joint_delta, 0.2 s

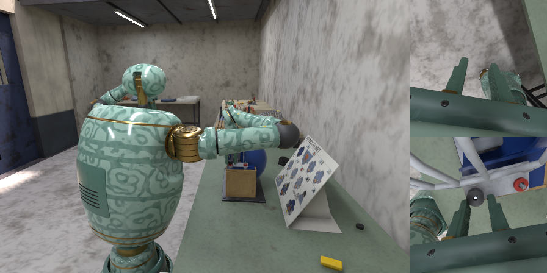R joints 108 55 -87 128 -121 115 6, 409 -213 946, 1 0 -100, 50 -87 0, 28. L joints 122 68 -72 109 155 -140 -90, 465 355 1121, 25 -3 -97, -12 -99 0, 33. Torso joints 232. Base. Camera -455 -714 1327, 77 58 -26, 59 -80 -2

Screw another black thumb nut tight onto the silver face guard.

R499468494452497498485499 L499498500498498500499500 B500500500
